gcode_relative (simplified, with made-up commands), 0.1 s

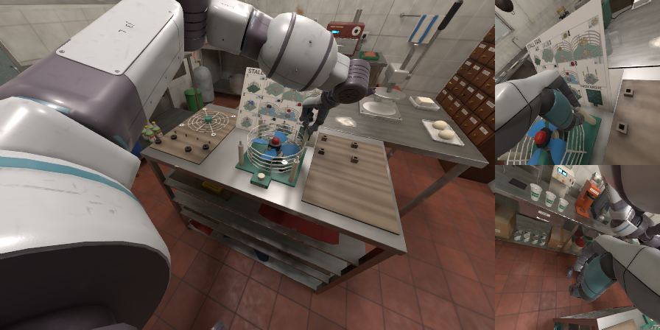R 620 -439 284, 0 0 -100, -100 9 0, 36, tips 21 30 153, 30 86 155, 6 86 155. L 812 297 123, 0 3 -100, -41 -91 -3, 3, tips 22 -42 153, 24 -75 155, 9 -56 78. Base. Head 45 45. Camera 215 58 496, 50 50 -70, 71 -71 0

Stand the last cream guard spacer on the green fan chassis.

T1 G91 G1 X0.0 Y0.0 Z0.0 A0.0 B0.0 C0.0 S35.6
T2 G91 G1 X1.1 Y-0.2 Z-2.6 A0.0 B0.0 C0.0 S0.0
